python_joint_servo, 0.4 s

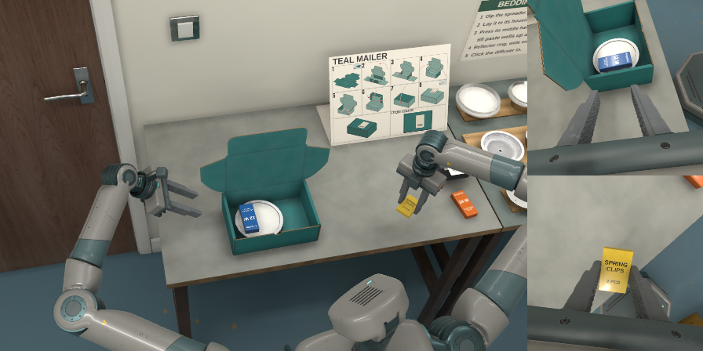R joints 126 55 -119 109 -71 85 -78, 551 -343 108, 0 0 -100, -81 -59 0, 44. L joints 91 60 -74 89 127 -80 -60, 628 283 168, 6 -71 -71, -100 0 -9, 50. Torso joints 523. Base. Camera -414 402 1623, 60 -18 -78, -23 -97 5
right.servo_j([2.198, 0.954, -2.075, 1.895, -1.235, 1.490, -1.361])
right.gripper.move(0.044)
left.servo_j([1.595, 1.045, -1.291, 1.557, 2.213, -1.393, -1.049])
left.gripper.move(0.050)
torso.move(0.523)
base.move(0.000, 0.000, 0.000)

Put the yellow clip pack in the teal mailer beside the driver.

right.servo_j([2.138, 0.737, -1.993, 1.859, -1.184, 1.443, -1.477])
right.gripper.move(0.041)
left.servo_j([1.595, 1.045, -1.291, 1.556, 2.213, -1.394, -1.049])
